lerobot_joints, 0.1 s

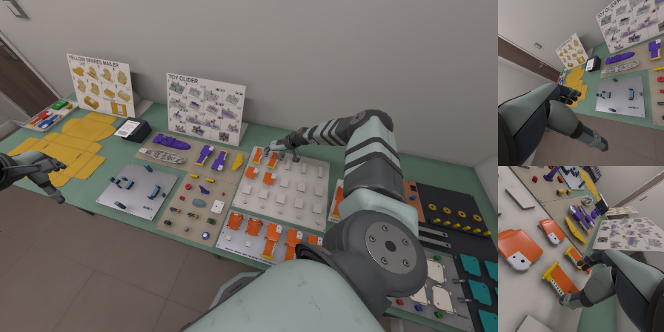R joints 93 57 28 68 -10 -23 -91, 524 -431 54, 7 -2 -100, 79 61 4, 59, tips 13 3 105, 20 75 106, 5 76 105, -8 34 55. L joints 158 28 28 113 38 -9 -16, 519 211 390, 0 0 -100, -100 0 0, 81, tips 13 10 103, 18 -89 104, 3 -89 105, -11 -90 102. Torso joints 828. Base. Head -31 54. Camera 115 -40 749, 50 -30 -81, -52 -85 0
{"right_j1.pos": 93.5, "right_j2.pos": 57.0, "right_j3.pos": 27.6, "right_j4.pos": 68.3, "right_j5.pos": -9.8, "right_j6.pos": -22.9, "right_j7.pos": -90.8, "right_grip.pos": 74, "right_thumb_x.pos": 12.6, "right_thumb_y.pos": 3.4, "right_thumb_z.pos": 104.6, "right_index_x.pos": 20.3, "right_index_y.pos": 75.3, "right_index_z.pos": 105.7, "right_middle_x.pos": 5.2, "right_middle_y.pos": 75.6, "right_middle_z.pos": 104.9, "right_ring_x.pos": -8.2, "right_ring_y.pos": 33.6, "right_ring_z.pos": 55.0, "left_j1.pos": 158.0, "left_j2.pos": 28.0, "left_j3.pos": 27.7, "left_j4.pos": 113.4, "left_j5.pos": 38.3, "left_j6.pos": -9.1, "left_j7.pos": -15.7, "left_grip.pos": 100, "left_thumb_x.pos": 12.6, "left_thumb_y.pos": 10.3, "left_thumb_z.pos": 103.3, "left_index_x.pos": 17.8, "left_index_y.pos": -89.0, "left_index_z.pos": 104.3, "left_middle_x.pos": 3.4, "left_middle_y.pos": -89.5, "left_middle_z.pos": 105.3, "left_ring_x.pos": -10.6, "left_ring_y.pos": -90.1, "left_ring_z.pos": 102.1, "t1.pos": 828.4, "forward.pos": 0.0, "left.pos": 0.0, "turn_left.pos": 0.0, "pan.pos": -31.4, "tilt.pos": 54.3}

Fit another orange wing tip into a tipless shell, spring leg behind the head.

{"right_j1.pos": 88.0, "right_j2.pos": 55.3, "right_j3.pos": 29.6, "right_j4.pos": 64.0, "right_j5.pos": -12.5, "right_j6.pos": -23.6, "right_j7.pos": -89.6, "right_grip.pos": 66, "right_thumb_x.pos": 12.6, "right_thumb_y.pos": 7.4, "right_thumb_z.pos": 104.6, "right_index_x.pos": 20.3, "right_index_y.pos": 72.3, "right_index_z.pos": 105.7, "right_middle_x.pos": 5.2, "right_middle_y.pos": 70.6, "right_middle_z.pos": 105.9, "right_ring_x.pos": -8.2, "right_ring_y.pos": 33.6, "right_ring_z.pos": 55.1, "left_j1.pos": 157.8, "left_j2.pos": 27.9, "left_j3.pos": 27.7, "left_j4.pos": 113.2, "left_j5.pos": 38.3, "left_j6.pos": -9.1, "left_j7.pos": -15.8, "left_grip.pos": 100, "left_thumb_x.pos": 12.6, "left_thumb_y.pos": 10.3, "left_thumb_z.pos": 103.3, "left_index_x.pos": 17.8, "left_index_y.pos": -89.0, "left_index_z.pos": 104.3, "left_middle_x.pos": 3.4, "left_middle_y.pos": -89.5, "left_middle_z.pos": 105.3, "left_ring_x.pos": -10.6, "left_ring_y.pos": -90.1, "left_ring_z.pos": 102.1, "t1.pos": 828.3, "forward.pos": 0.0, "left.pos": -0.1, "turn_left.pos": 0.0, "pan.pos": -31.4, "tilt.pos": 54.3}
